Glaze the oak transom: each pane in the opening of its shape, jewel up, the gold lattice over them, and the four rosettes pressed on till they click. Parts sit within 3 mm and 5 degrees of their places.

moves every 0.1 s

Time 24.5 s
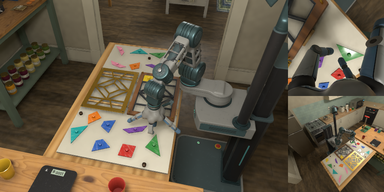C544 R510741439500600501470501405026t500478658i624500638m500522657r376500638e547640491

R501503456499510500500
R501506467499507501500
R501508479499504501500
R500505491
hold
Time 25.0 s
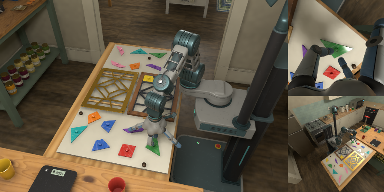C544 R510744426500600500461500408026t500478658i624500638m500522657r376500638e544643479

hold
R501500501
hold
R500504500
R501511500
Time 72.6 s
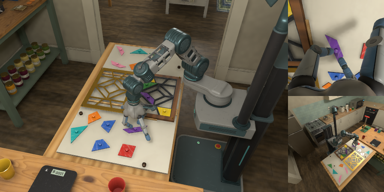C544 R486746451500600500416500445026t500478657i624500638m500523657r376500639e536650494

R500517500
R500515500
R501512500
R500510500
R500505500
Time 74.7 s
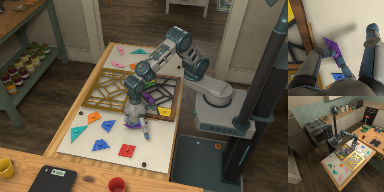C544 R488744455500600500412500452012t500485657i611500649m500516657r389500649e538649496

R521483536500518500500i493500505r507500505
R525493544500520500500i493500504r506500504
R527498547500520499500e528490534
R527499546500520499500i498500501r501500500e529493533
R527500546501520499500i497500501r499500499e530491530
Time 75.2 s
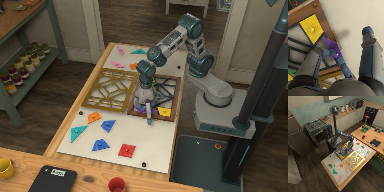C544 R502741478500600500401499486012t500485657i604500653m500515657r396500653e553642513

R527500546501520500500i497500502r500500499
R526500546500520499500r503500501
R527499546500520499500i497500502r505500502
R527500546500519499500i499500500r506500503
R527500546500519500500i501500499r505500503
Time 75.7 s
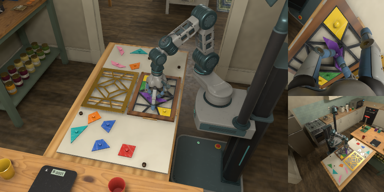C544 R516741502499600499402500522012t500485657i600500655m500515657r400500654e570638527

R527500546500520500500
R525501544501519499500i498500500
R523505540501518499500
R517509530500514499500
R511512519500508499500
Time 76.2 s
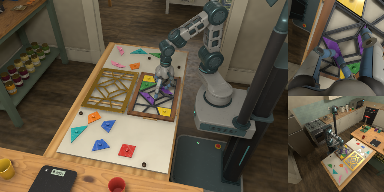C544 R528744522500600499414500551012t500485657i598500655m500515657r402500656e584636535

R505510509501503500500
R502505503501501500500
hold
R500500500
hold
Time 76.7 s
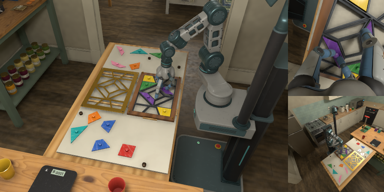C544 R529746523500600500415500552012t500485657i598500655m500515657r402500656e584636535

hold
R500502500500501500500
R499505500500502500500
R500507500
R500507500
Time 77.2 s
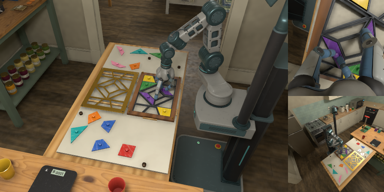C544 R528748523500600500415500553012t500485657i598500655m500515657r402500656e583636535

R500507501
R500506501t500505498i500500501m500493497
R500503500t500502499i500500501m500497499
Rt500499500i499500500m500501500
R500501500t500497500i500500499m500503500
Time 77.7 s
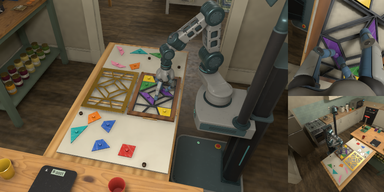C544 R528750524500600500416500553014t500484657i597500656m500517657r402500656e581637535

Rt500495500i500500499m500505500
hold
Rt500496500i504500499m500504500r497500498
Rt500496500m500504500
R500499500i503500499
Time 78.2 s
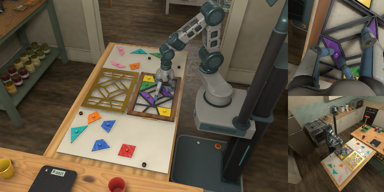C544 R528750524500600500415500553024t500478657i601500654m500521657r400500655e581637535

R500492500
R499484497i506500496r493500496
R493479485t500500501i514500491m500500501r485500491
R486480471i514500491r482500489
R479488459i512500492r484500489
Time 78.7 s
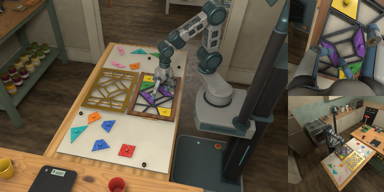C544 R524742515500600500416500554027t500477658i613500646m500523658r385500646e583636535

R476495453i509500493r490500492
R475499450i508500494r494500495
R476500449i506500495r496500497
R476500449i504500496
R475500449i502500498
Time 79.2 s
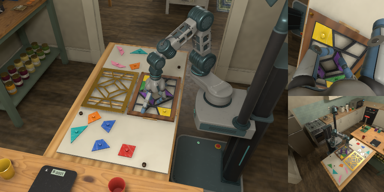C544 R512741489500600501416500554027t500477658i623500639m500523658r377500639e565638523

R475500450r499500499e469510472
R476500450e471513471
R476500450
R475500449
R475501449
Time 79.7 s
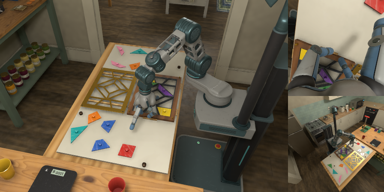C544 R498741462501600501416500554027t500477658i624500638m500523658r376500638e549644507

R476501450
R476500450
R476500449
R475500449
R476500450
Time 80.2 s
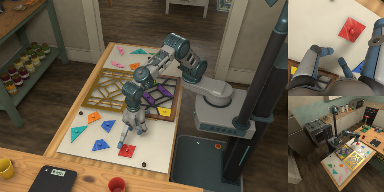C544 R485741436501600500416500554027t500477658i624500638m500523658r376500638e534652486

R477501453
R480503458
R485506470e487519476
R491508482
R496506492
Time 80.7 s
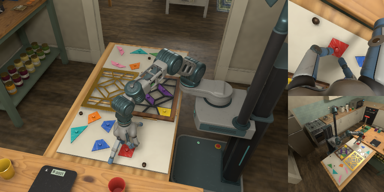C544 R477744419501600500416500554027t500477658i624500638m500523658r376500638e526662470

hold
hold
hold
hold
R500507500500499500500
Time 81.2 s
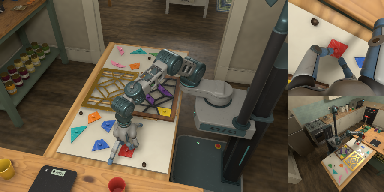C544 R477744419500600500415500553027t500477658i624500638m500523658r376500638e525662470

R499514501
R499517501
R500516500
R501512500
R501509500
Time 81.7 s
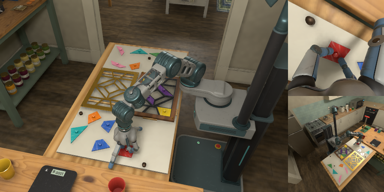C544 R477752419500600500415500553026t500477658i624500638m500523658r376500638e524665469

R500505500
R500504500
hold
Rt500505500m500495500
hold
Rt500505500m500495500
Rt500505500m500496500
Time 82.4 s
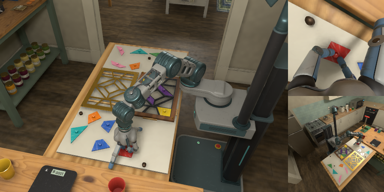C544 R477752419500600500415500553016t500482657i624500638m500518657r376500638e524665469

Rt500504500m500496500
Rt500499500m500499500
Rt500502498i498500502m500495497r501500501
Rt500505497i495500505m500491495r504500504
R500499501t500507497i493500506m500491495r507500506
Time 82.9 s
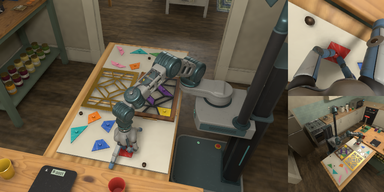C544 R477752419500600500415500553012t500484657i621500641m500515656r378500640e524665469

R500490501i493500506r507500506
R502479507500502500500i493500505r507500506
R508471519500506500500i493500505r507500505
R513474533500509500500i493500505r507500505
R517485545500510500500i493500505r506500504
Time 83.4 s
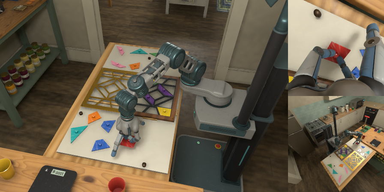C544 R481742429499600500420500560012t500485657i611500648m500515656r389500648e529658476

R520495552500511500500i493500505r507500504
R522499554500511499500i493500504r506500504
R522499554500511499500i495500503r506500503
R521499554500512499500r505500503
R521499554501512499500i496500502
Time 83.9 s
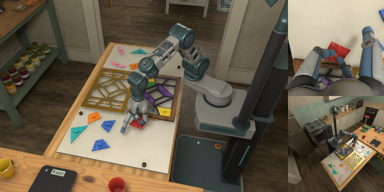C544 R492741457499600499435500576012t500485657i603500653m500515656r397500653e541647498

R522500554501511499500i497500501r504500502
R522500553501511499500e527491536
R521500553500511499500i497500501
R521499554500511499500
R521500554500511500500i497500501r502500501
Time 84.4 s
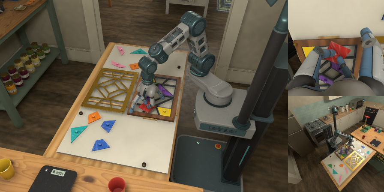C544 R503741485500600499451500587012t500485657i599500655m500515656r401500655e556641517

R521500553501512500500
R521499554501512499500
R520501552500511499500
R519504548500510499500
R516508538500508500500
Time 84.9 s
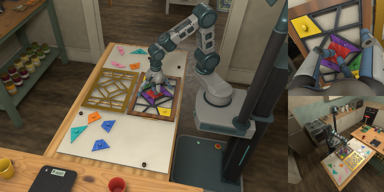C544 R514742512500600499470501595012t500485657i597500656m500515656r402500656e571638530

R510512523501505500500
R504511511
R501506504
hold
R500500500500501500500
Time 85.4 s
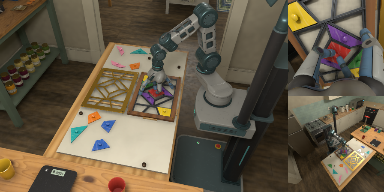C544 R516746517500600500472500596012t500485657i597500656m500515656r402500656e572638532

hold
hold
R500502499
R500505499
R499506500
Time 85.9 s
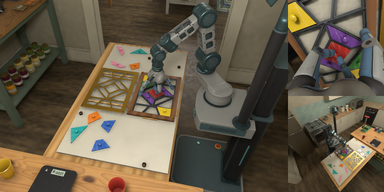C544 R516747516500600500473500596012t500485657i597500656m500515656r402500656e571638531

R500507500
R500507500
R500506500t500504498m500493497
R500503500500501500500t500501499m500498499
Rt500499500m500501500
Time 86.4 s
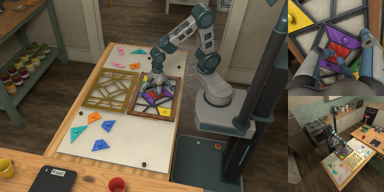C544 R516750516500600500474500597013t500484657i597500656m500516657r402500656e569638531

Rt500497500m500503500
Rt500496500m500504500
hold
Rt500497500i502500499m500503500r498500499
hold
R500499500t500499500
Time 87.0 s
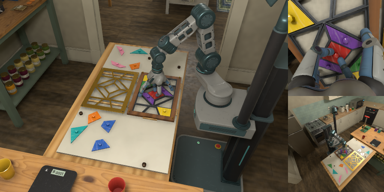C544 R516750516500600500474500597022t500479657i598500655m500520657r401500655e569638531

R500492500
R500484503500499500500i510500495r491500495
R501479517500497500500t500499501i517500490m500501501r485500491
R502480532500495500500r482500488
R504487546500493500500i513500491m500501501r486500490
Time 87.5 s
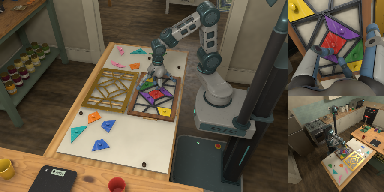C544 R517741525499600500469500595025t500478658i613500646m500522657r386500646e576637534

R504495553500492499500i510500493m500501500r489500491
R504499556500492499500i508500494r493500494
R504500557500492500500i506500495r495500496
R505500556501492500500
R505500556501492500500e501506516
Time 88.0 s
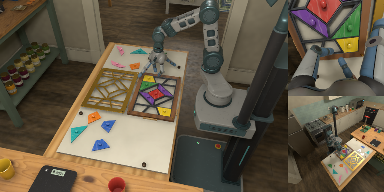C544 R519741555500600500454501589025t500478658i623500639m500522657r376500638e579638541

R504501556501492500500e500508518
R505501557500493500500
R504500557500493501500
R504500556501492501500
R505500556501492500500
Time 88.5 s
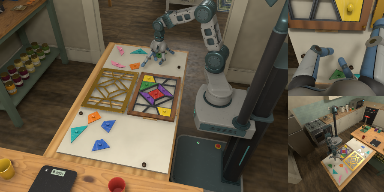C544 R522741585500600499442501582025t500478658i624500639m500522657r376500638e577642552

R504500556501492500500
R503500556501492500500
R504500555501492500500
R504501552501493500500
R503503547501494500500
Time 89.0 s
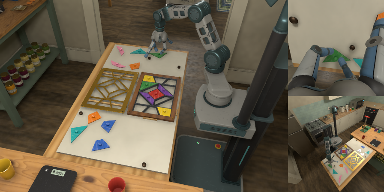C544 R524741613501600499431501572025t500478658i624500639m500522657r376500638e572649566

R502506535501495500500
R502508521
R500506509
R499502503501500501500
hold
